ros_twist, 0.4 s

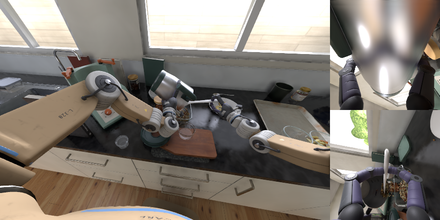R 661 -114 160, 80 59 -5, 5 -16 -99, 2, tips 0 -8 126, 0 10 132. L 604 116 219, 98 17 8, -3 56 -83, 126, tips 0 79 143, 0 -72 147. Base. Head 14 43. Camera 101 20 561, 70 18 -69, 25 -97 0

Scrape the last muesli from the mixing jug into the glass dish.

right_twist: {linear: {x: -0.011, y: -0.017, z: 0.039}, angular: {x: -0.42, y: 0.26, z: -0.16}}
right_gripper: {position: 0.000}
right_thumb: {thumb_x: 0.000, thumb_y: 0.000, thumb_z: 0.000}
right_index: {index_x: 0.000, index_y: 0.000, index_z: 0.000}
left_twist: {linear: {x: 0.000, y: -0.001, z: 0.000}, angular: {x: 0.00, y: 0.00, z: 0.00}}
left_gripper: {position: 0.120}
left_thumb: {thumb_x: 0.000, thumb_y: 0.000, thumb_z: 0.000}
left_index: {index_x: 0.000, index_y: 0.000, index_z: 0.000}
cmd_vel: {linear: {x: 0.000, y: 0.000}, angular: {z: 0.000}}
head: {pan: 0.00, tilt: 0.00}
